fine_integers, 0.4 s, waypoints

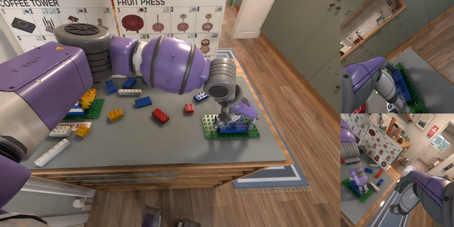R 450 -316 301, 0 0 -100, 88 48 0, 41, tips 15 19 124, 24 75 125, 7 75 125, -10 41 66. L 433 -130 40, 0 1 -100, -30 95 1, 96, tips 15 12 123, 24 -105 124, 6 -107 125, -10 -42 60. Base. Head 15 55. Camera 158 19 435, 55 15 -82, 26 -96 0
45034,-31570,30123,-16048,-26998,-25,4145,1523,1863,12411,2359,7493,12520,653,7524,12497,-1003,4067,6611,43304,-13015,3982,-4785,31009,94,9600,1460,1185,12279,2382,-10542,12442,628,-10667,12518,-992,-4173,5976,0,0,0,2663,9598

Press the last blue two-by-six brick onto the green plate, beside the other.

45025,-31570,30139,-16059,-27005,-22,4170,1536,1839,12412,2356,7500,12517,649,7531,12493,-1002,4083,6623,43304,-13015,5982,-4784,31007,87,7675,1474,-156,12431,2378,-9080,12551,626,-9258,12516,-990,-4062,6595,-17,21,1,2610,9598
